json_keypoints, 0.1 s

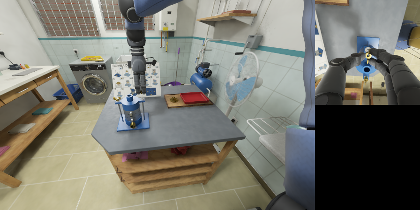R 666 -36 237, 1 1 -100, -100 7 -1, 7, tips 0 -16 176, 15 14 179, -15 12 178. Base. Head -12 36. Camera 141 -21 507, 80 -16 -58, -20 -98 0
{"arm": {"points": [665.2, -36.9, 357.4, 679.4, -37.1, 237.5, 652.6, -35.1, 237.4], "thumb": [0.0, -16.3, 176.3], "index": [15.2, 14.2, 178.6], "middle": [-15.2, 12.0, 178.1]}, "base": [0.0, 0.0, 0.000], "head": [-0.201, 0.620]}

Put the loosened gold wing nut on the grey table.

{"arm": {"points": [666.1, -37.0, 359.3, 676.7, -37.2, 239.4, 656.8, -35.7, 239.3], "thumb": [0.0, -11.6, 174.0], "index": [15.2, 8.1, 175.8], "middle": [-15.2, 9.2, 176.5]}, "base": [0.0, -0.1, -0.001], "head": [-0.199, 0.620]}
